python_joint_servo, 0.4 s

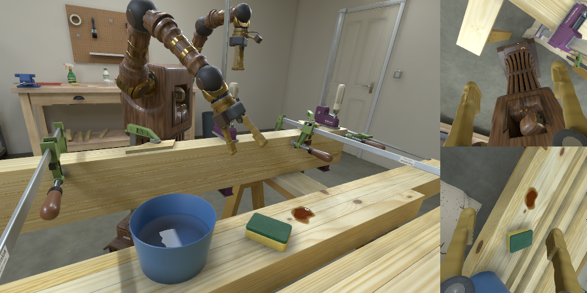R joints 148 29 -12 90 8 -22 76, 573 -461 974, 55 5 -83, 77 -41 49, 100. L joints 156 -12 37 64 -6 -89 38, 430 -27 1180, 0 0 -100, 0 -100 0, 100. Torso joints 327. Camera 668 -1054 1187, -26 90 -34, 95 30 6
right.servo_j([2.577, 0.505, -0.214, 1.565, 0.131, -0.387, 1.324])
right.gripper.move(0.100)
left.servo_j([2.717, -0.211, 0.640, 1.114, -0.105, -1.553, 0.665])
left.gripper.move(0.100)
torso.move(0.327)

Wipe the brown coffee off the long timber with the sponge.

right.servo_j([2.468, 0.770, -0.067, 1.487, 0.144, -0.072, 1.848])
left.servo_j([2.717, -0.211, 0.640, 1.113, -0.105, -1.554, 0.665])
